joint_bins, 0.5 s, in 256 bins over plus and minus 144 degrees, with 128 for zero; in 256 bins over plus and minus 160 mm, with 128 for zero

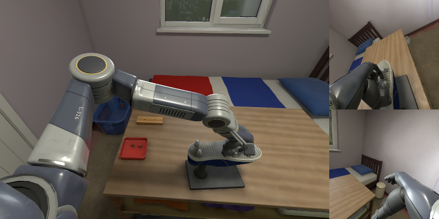R joints 96 53 -11 121 66 -103 29, 302 -502 373, 61 8 -79, 60 -70 39, 96, tips 15 -12 123, 21 106 124, 4 106 125, -13 107 122, -28 104 102. L joints 15 104 -103 90 85 -44 32, 497 -74 183, 0 0 -100, -66 75 0, 15, tips 17 -26 107, 18 -67 108, 6 -45 66, -10 -42 58, -22 -41 53. Torso joints 545. Base. Head 22 39. Camera 112 30 637, 72 29 -63, 37 -93 0

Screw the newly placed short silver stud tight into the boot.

128 128 128 128 128 128 128 255 128 128 128 128 128 128 128 128 128 128 128 128 128 128 128 128 130 128 128 130 127 128 40 128 127 128 128 128 128 128 128 132 128 129 132 128 129 131 127 128 128 128 128 128
